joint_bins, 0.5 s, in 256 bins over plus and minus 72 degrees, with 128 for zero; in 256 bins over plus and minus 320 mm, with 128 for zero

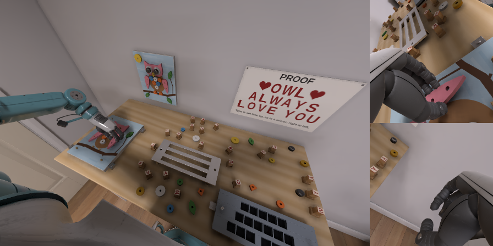R joints 82 122 -80 136 73 -47 34, 330 -473 166, 0 0 -100, 99 -17 0, 9, tips 18 29 106, 18 64 108, 7 43 74. L joints 101 90 -116 87 132 -68 -101, 358 480 45, 0 0 -100, -15 99 0, 23, tips 14 -26 125, 21 -63 125, 5 -65 125. Torso joints 264. Base. Head 23 46. Camera 160 31 520, 64 27 -72, 39 -92 0

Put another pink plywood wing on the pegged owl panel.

128 128 128 128 128 128 128 25 128 128 128 128 128 128 128 128 128 126 126 127 126 130 131 125 23 128 128 128 128 128 128 128 128 128 128 128 128 128 128 128
